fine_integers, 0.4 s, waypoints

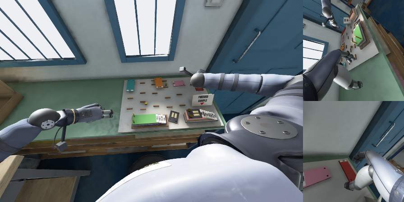R 479 -508 111, 31 -23 -92, 39 -85 34, 72, tips 15 3 125, 24 90 126, 6 90 125, -10 41 66, -21 39 60. L 437 119 109, 38 -11 -92, 10 99 -8, 72, tips 15 -3 124, 24 -90 125, 6 -90 126, -10 -40 66, -21 -39 60. Base. Head -23 55. Camera 117 -28 598, 53 -22 -82, -39 -92 0
47851,-50794,11142,27408,6432,3712,7171,1487,316,12457,2423,8993,12551,597,8979,12545,-967,4050,6631,-2099,3930,5992,43703,11910,10897,1115,27432,-1353,7158,1454,-309,12438,2377,-8954,12535,607,-8980,12551,-977,-4013,6582,-2149,-3870,5970,0,0,0,-3992,9579

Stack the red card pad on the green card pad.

46515,-55664,8606,28454,-2271,4904,7170,1475,341,12459,2424,8945,12549,596,8996,12547,-969,4053,6646,-2162,3923,5929,43725,11934,10897,1114,27435,-1354,7157,1462,-336,12440,2375,-8959,12532,605,-8986,12547,-982,-4009,6554,-2128,-3869,5970,1,-1,-5,-3990,9578
